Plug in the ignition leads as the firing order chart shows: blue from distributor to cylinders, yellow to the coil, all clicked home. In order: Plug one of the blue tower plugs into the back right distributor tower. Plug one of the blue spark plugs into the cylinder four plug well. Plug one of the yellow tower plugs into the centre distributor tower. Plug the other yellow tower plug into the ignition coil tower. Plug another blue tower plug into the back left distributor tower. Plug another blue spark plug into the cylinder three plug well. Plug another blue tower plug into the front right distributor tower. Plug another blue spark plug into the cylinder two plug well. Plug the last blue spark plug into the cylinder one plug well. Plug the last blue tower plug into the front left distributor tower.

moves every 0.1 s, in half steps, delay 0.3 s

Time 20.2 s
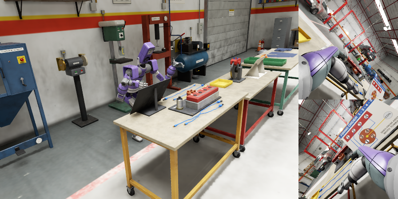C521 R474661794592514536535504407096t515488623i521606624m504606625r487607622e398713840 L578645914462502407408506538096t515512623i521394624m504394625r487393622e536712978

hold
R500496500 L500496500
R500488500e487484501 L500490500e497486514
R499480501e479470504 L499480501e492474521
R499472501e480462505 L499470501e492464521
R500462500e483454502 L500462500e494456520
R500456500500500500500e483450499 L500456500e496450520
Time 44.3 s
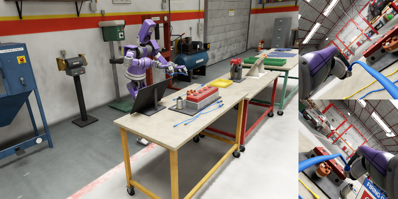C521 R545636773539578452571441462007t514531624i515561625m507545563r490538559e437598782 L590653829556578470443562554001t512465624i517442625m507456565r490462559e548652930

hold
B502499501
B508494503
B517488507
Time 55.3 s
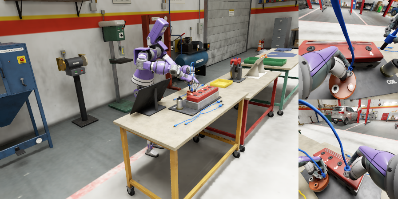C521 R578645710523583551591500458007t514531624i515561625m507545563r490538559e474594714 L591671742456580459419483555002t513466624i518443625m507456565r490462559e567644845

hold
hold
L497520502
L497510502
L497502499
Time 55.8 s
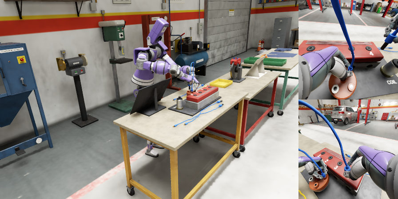C521 R578645710523583551591500458007t514531624i515561625m507545563r490538559e474594714 L591671742456580459419484556002t514466624i518443625m507456565r490462559e567644845

L497496499e507494501
L498496501
L500498500
hold
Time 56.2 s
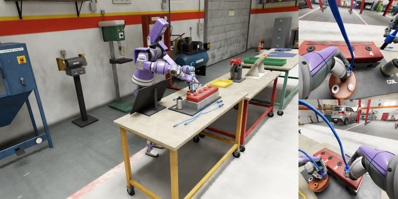C521 R578645710523583551591500458007t514531624i515561625m507545563r490538559e474594714 L591671742456580460419482555002t513466624i517442625m507456565r490462559e568644845

hold
Lt504483495i502515494
Lt501494498i500505498
Lt500501500i500499500
Lt500501500
Lt500502500i500499500
Lt501502500i500498500
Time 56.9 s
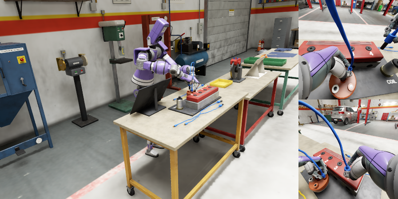C521 R578645710523583551591500458007t514531624i515561625m507545563r490538559e474594714 L591670742456580460419482555003t512466624i517441625m507456565r490462559e568643845

Lt501506500i499494500m500500501r500500501
Lt502506500i499493500m500501505r500499504
Lt502504500i498495500m500500506r500498506
Lm500500506
Lm500500502r500499503
Lt501500500m500500502r500499502
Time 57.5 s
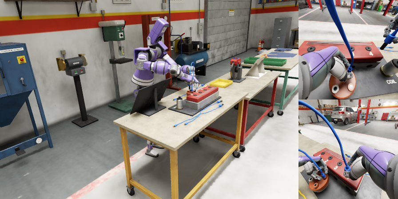C521 R578645710523583551591500458007t514531624i515561625m507545563r490538559e474594714 L591670742455580460419482555013t513474625i516434625m507457569r490462561e568643845

L500500500m500500502
hold
L501498502
L506490506
L514482513
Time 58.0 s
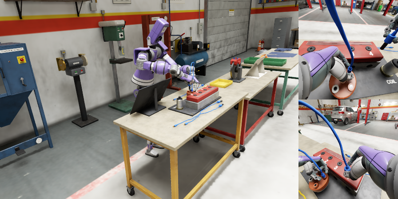C521 R578645710523583551591500458007t514531624i515561625m507545563r490538559e474594714 L591670742455580460419482555015t515474625i515433625m507457573r490460566e568643845

L521474518
L528466521
R503502496500506500500 L531462519499502498500
R506504490500512500500 L537460513496502497500
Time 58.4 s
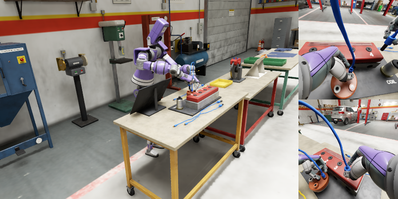C521 R578645710523583551591500458007t514531624i515561625m507545563r490538559e474594714 L593667744455580460419482555015t515474625i515433625m507457574r490460566e570642847

R512508480500520500500 L544466501495504496500
R518510474500528500500e509488500 L547472485492506493500
R521508472500532500500e513482499 L547474474490506490500
R523502476500532500500 L545476470489508488500
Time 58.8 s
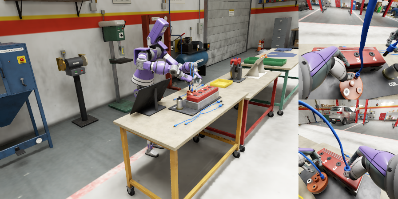C521 R579645708527583549588500453007t514531624i515561625m507545563r490538559e474594714 L601659747456580459419484556015t515474625i515433625m507457574r490460566e575638847

R526502485500528500500 L541478470487508489500
R527506494498522501500 L531480473488506491500
R522522502498514501500 L517490486
R516534507 L504496495
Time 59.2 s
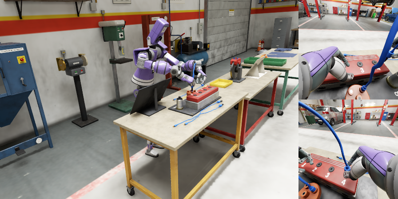C521 R584647703537583542575500434007t514531624i515561625m507545563r490538559e477590714 L611653741460580456422495562015t515474625i515433625m507457574r490460566e577631842

R508534507 L499500498
R505524504
R504512503
hold
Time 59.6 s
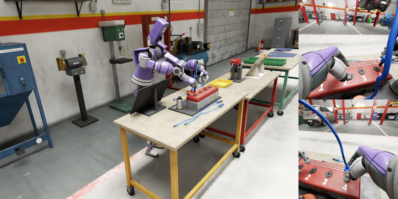C521 R589652703540583538569500428007t514531624i515561625m507545563r490538559e482591714 L614651739461579453423500564015t515474625i515433625m507457574r490460566e577629840

R500500500
hold
hold
hold
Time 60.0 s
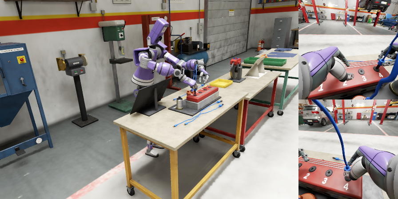C521 R589654704540583538569500428007t514531624i515562625m507545563r490538559e483592714 L614651738461579453423500564015t515474625i515433625m507457574r490460566e577629840

hold
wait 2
R500506500
R501510497498500501500
R501510497
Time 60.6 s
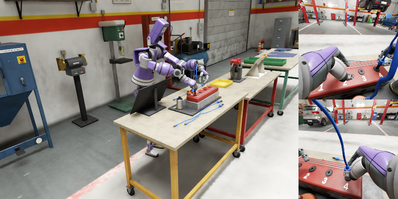C521 R589654704540583538569500428007t514531624i515562625m507545563r490538559e482592714 L614651738461579453423500564015t515474625i515433625m507457574r490460566e577629841

R499506498
R500508500
R500510500
R500510500
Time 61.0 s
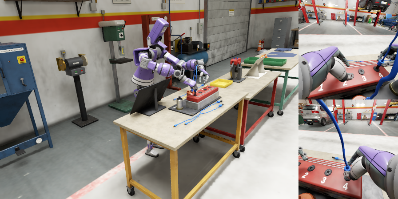C521 R589656703540584538569500428007t514531624i515562625m507545563r490538559e483592714 L614651738461579453423500564015t515474625i515433625m507457574r490460566e577629841

R500508500
R500504500
hold
hold
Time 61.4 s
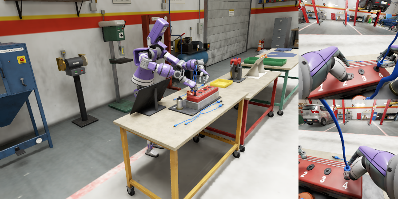C521 R589658703540584538569500428007t514531624i515562625m507545563r490538559e484593714 L614651738461579453423500564015t515474625i515433625m507457574r490460566e577629841

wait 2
R500506500
R500514500
R500516500
R500518500
R498522501
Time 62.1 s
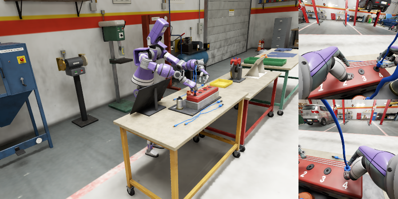C521 R589659703540584538569500428007t514531624i515562625m507545563r490538559e484594714 L614651739461579453423500564015t515474625i515433625m507457574r490460566e577629841

R498526501
R500524500500500500500
R498528501
R500532500e514504501
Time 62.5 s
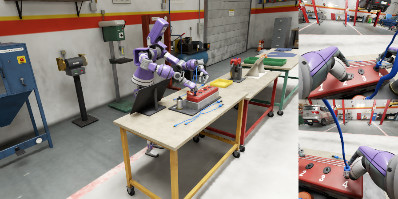C521 R589661703540584538569499428007t515531624i515562625m507545563r490538559e484595715 L614651739461579453423500564015t515474625i515433625m507457574r490460566e577629841

R500536500
R498542501
R499542503
R499528503
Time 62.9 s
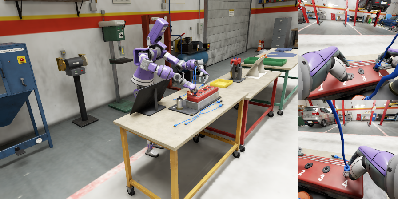C521 R590663703542583537569498428008t517531624i515561625m507545563r490538559e485595715 L614651739461579453423500564015t515474625i515433625m507457574r490460566e577629840

Rt500518494
R499516503
R499510503
R499502503
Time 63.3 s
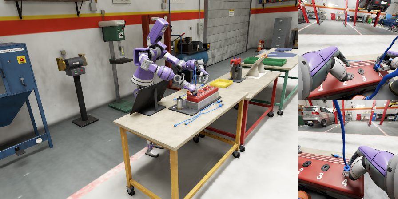C521 R589666703542583537569498428008t517530624i516561625m507545563r490538559e486596715 L614651739461579453423500564015t515474625i515433625m507457574r490460566e577629840

R499498503
R499498503
hold
hold
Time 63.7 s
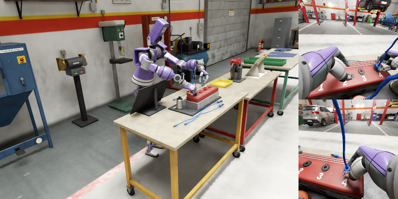C521 R589665703541583537569499428008t516530624i515561625m507545563r490538559e486596715 L614651738461579453423500563015t515474625i515433625m507457574r490460566e577629841

hold
Rt501509497i502490497 Lt500501500i500499500
Rt501500500i500499500
R501498502t500499500i500501500
Rt500499500i500501500
R500500500t500498500i500502500
Rt500497500i500502500
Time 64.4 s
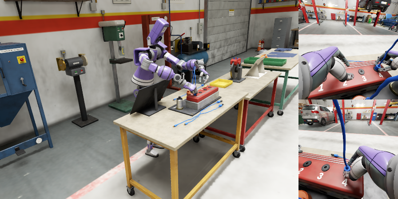C521 R589665703540584537569499428010t516529624i515562625m507545563r490538559e485595715 L614651738461579453423500564016t515475625i515432625m507457574r490460566e577629841

Rt500494500i500507500m500499504r500501503
Rr500501504
Rm499500506r500501505
Ri500502500m499500506r500501504
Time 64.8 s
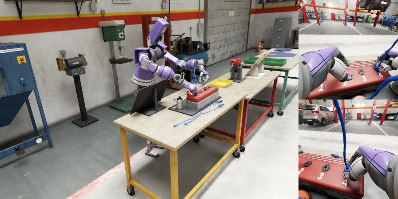C521 R590665703540583538569499428014t516526624i515565625m507545563r490538559e486595715 L614651739461579453423500563016t515475625i515432625m507457574r490460566e577629841

Rm500500506
Rm500500502r500501502
Rm500500502
hold
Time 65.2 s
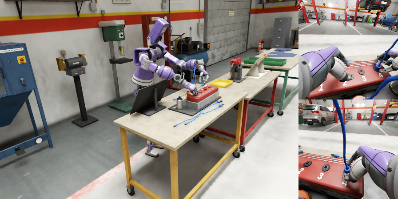C521 R589665703540583538569499428021t515522624i515571626m506544571r490539565e486595715 L614651738461579453423500564016t515475625i515432625m507457574r490460566e577629841

R496494497m500500502
R491484491
R484474484
R479466479
R473462485497500502500 L503500505503500496500
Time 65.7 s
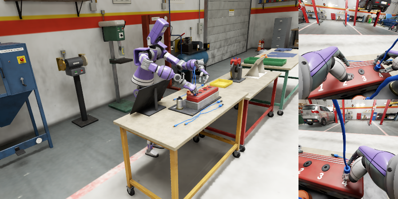C521 R589665703540584538569499428021t515522624i515572626m506544574r490540566e485595715 L614651738461579453423500564016t515475625i515432625m507457574r490460566e577629841

R471464498490502506500 L504502516505500493500
R478474510487502510500 L507504533510500485500
R487490518489500509500e491486500 L512506550515500478500
R492496527486500508500e496488500 L515508560519500473500
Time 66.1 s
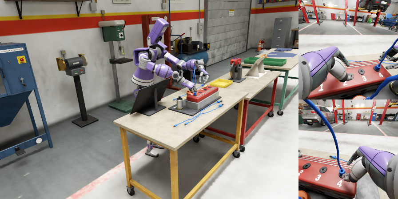C521 R584656699539585535569498428021t515522624i515572626m506544574r490540566e477592714 L615651739463581454423501564016t515475625i515432625m507457574r490460566e578630842

R492496539481502511500 L515508560521500472500
R488494548478502514500 L514510561521498472500
R489486554477502515500 L515506563521500472500
R488486557475502516500 L515510563521500472500
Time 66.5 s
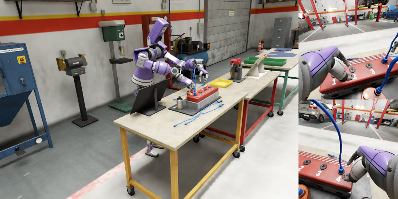C521 R580654704534591525568495427021t516522624i515572626m506544574r490540566e475589714 L618653751478591464423507564016t515475625i515432625m507457574r490460566e581633851

R489482559474502515500 L515510563523500471500e514500545
R488482560476502514500 L515510563523500471500
R487484558477502515500 L515510560521500472500
R487488558476502518500e551480506 L515514563522498474500
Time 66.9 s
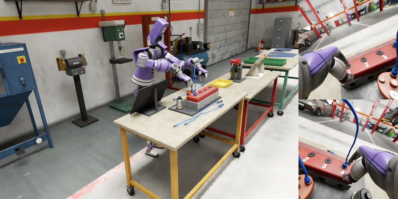C521 R577651715524597507568489427021t516522624i515572626m506544574r490540566e478588714 L622655766500598479425513565016t515475625i515432625m507457574r490460566e583635862

R487490562474502519500e569476512 L517512566522498474500
R486498565473502522500 L518516570524500473500
R483508560474502524500 L520518569523500476500
R482520554474502528500 L520520569522498478500
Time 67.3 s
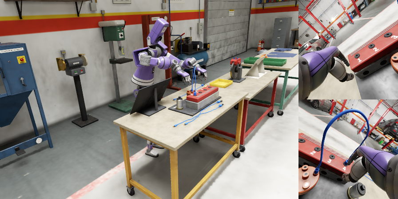C521 R574648727513598488568483429021t516522624i515572626m506544574r490540566e489584715 L626658780521598496428519567016t515475625i515432625m507457574r490460566e584635872

R483532551475502530500 L520522569521498479500
R483544544478502531500 L523526570522498483500e500494548
R482556538480500530500 L526528570522498486500e500492546
R483560530482500529500 L527530572521498488500e496494546
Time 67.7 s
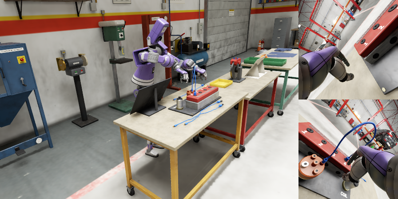C521 R570650739495595468570481431021t516522624i515572626m506544574r490540566e507583721 L631661796539591512431520569016t515475625i515432625m507457574r490460566e584636882

R485558522485502527500 L526536575522496490500e493496545
R487552518489502525500 L529536580522496490500
R488554516489500522500e541532532 L532540585525496491500
R490548515490500519500e535528531 L531538584523496492500
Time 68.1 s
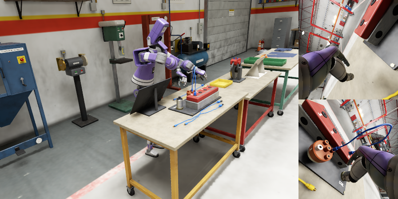C521 R566660746477587456573485433021t516522624i515572626m506544574r490540566e520588728 L637667811547585525432517571016t515475625i515432625m507457574r490460566e584635890

R489548513490502519500e531534531 L532538585522496490500
R489546513492502518500e527536533 L532540585524496489500
R490548515492500518500 L533540587525496491500
R491542512491500517500 L528534574521496493500
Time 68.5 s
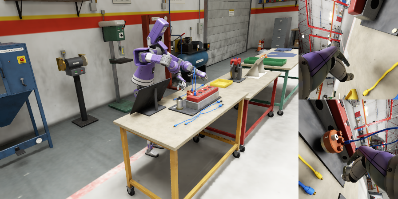C521 R562672749461577449574493434021t516522624i515572626m506544574r490540566e531597737 L644676832553574542431509571016t515475625i515432625m507457574r490460566e581633902

R491534509493500513500 L521528557515498494500
R494520506496500509500 L513516536509498495500
R498508501 L504506516
hold
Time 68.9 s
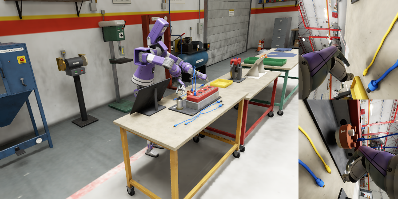C521 R559682752451567444574499433021t516522624i515572626m506544574r490540566e535605743 L651683850556562555429501570016t515475625i515432625m507457574r490460566e579633908

L500500500
R500500500
hold
hold
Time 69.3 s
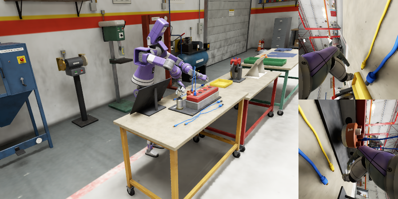C521 R559683752449565443574500433021t516522624i515572626m506544574r490540566e536605744 L652685853556560557428501570016t515475625i515432625m507457574r490460566e579633909

R501516502500498500500i500499500 L503514496501504502500
R502532503500496500500t500505500i500494499m500500499r500500499 L506528494503506501500
R505544504500496500500t500501500i500498500m499500500r501500500 L508540493502506499500
R505548504500496500500t500503500i500497500m499500500 L508544493500508500500
R503546505502496499500t500510498i501489498m500500498r500500498e505524518 L504544495e500510488
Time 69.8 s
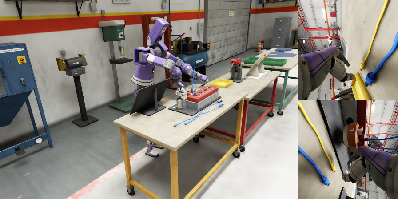C521 R559687753450565443575500434019t516523624i515570625m506544574r490540566e536608745 L653688853557559556430500571016t515475625i515432625m507457574r490460566e578634908

R501534502t500501500i500498500m501500500r499500500 L502532499
R500522500t499498501i499503501r500500501 L502520499
R500514500i499506501m500500502 L500516500
hold
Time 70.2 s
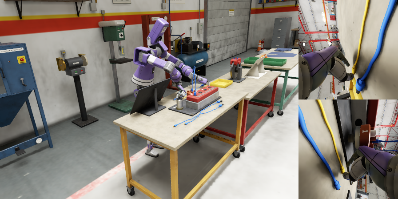C521 R560696753451565442577500436008t516530623i516562624m506544573r490540565e537613749 L654696852559559554433500574016t515475625i515432625m507457574r490460566e578636905

R500504500
hold
L500500500
hold
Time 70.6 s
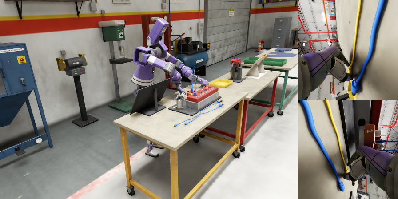C521 R560698753452565442577500436016t515525625i515568625m506544574r490540566e537615749 L654698852559559554433500574016t515475625i515432625m507457574r490460566e578637904

Rt500505500i500497500 Lt500496500i499502500
Rt500507500i500495500 Lt500494500i500504500
Rt500507500i500495500 Li500505500
Rt500506500i500495500 Lt501500500i500505500
Rt500505500i500495500 Lt500501500i500505500
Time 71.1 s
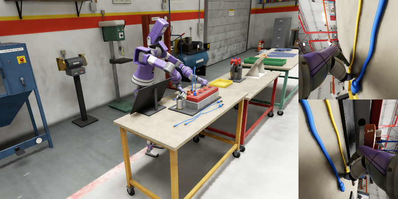C521 R560698753452566442577500436011t515529625i515565626m506544575r490540566e537615749 L654698852559559554433500574012t515472625i515433625m507457574r490460566e578637904

Rt500506500i500494500 Li500505500
Rt501504499i501496499 Li501505500
Rt502512495i502488495m500500497r500500498 Li501505500
Rt502520492i503481492r500500497 Li500505500
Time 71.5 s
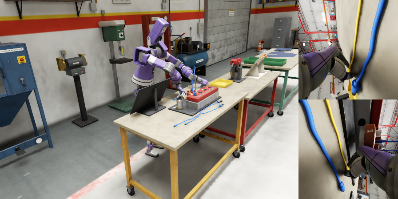C521 R560698753452566442577500436003t515534625i515561626m506544575r490540566e537615749 L654698852559559554433500574009t515472625i515440626m507457574r490460566e578637904

Rt502522491i503480491m500500497r500500497 Li500505500
Rm500500497r500500497 Lt501494499i501504499
Ri504480492m500500497r500500497 Lt501485496i502511495m500500498r500500498
Rm500500497r500500497 Lt502478493i503518491m500500497r500500497
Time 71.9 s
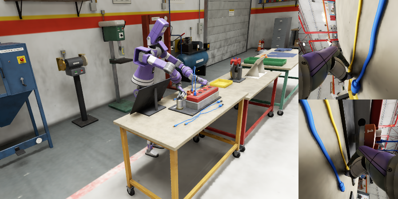C521 R560698753452566442577500436001t515535624i516559625m506544572r490540563e537615749 L654698852559559554433500574007t515472625i516444626m507457574r490460566e578637904

Rm500500497r500500497 Lt503478492i504520490m500500497r500500497
Lt503478493i504520491m500500497r500500497
Rt504520493m500500497r500501497 Lm500500497r500500497
Lm500500497r500500497
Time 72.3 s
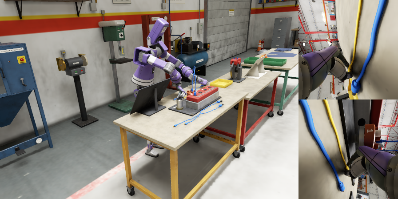C521 R560698753452565442577500436001t514536624i518560625m506544568r490540560e537615749 L654698852559559554433500574003t515469624i516446625m507456571r490460563e578637904

Rm500500497 Lm500500497r500500497
Rt505520492m500501498r499501499
Rm500501498r500498501 Lm500500497r500499497
Ri500484494r500498501
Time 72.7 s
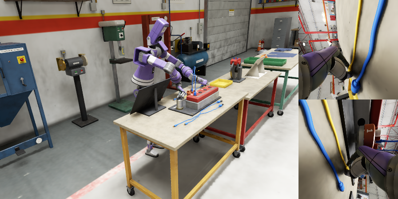C521 R560698753452565442577499436001t514536624i518560625m506544565r490541557e537615749 L654698852559559554433500574003t515469624i516445625m507456568r490460560e578637904

Rr500498501 Lm500500497
Rr500498501 Lm500499498r500499499
Ri503482494
Rt503519493
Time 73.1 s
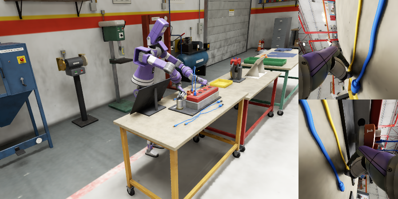C521 R560698753452565442577500436001t514537624i515561625m507545563r490539558e537615749 L654698852559559554433500574003t515469624i516445625m507456564r490459557e578637904

hold
hold
hold
hold
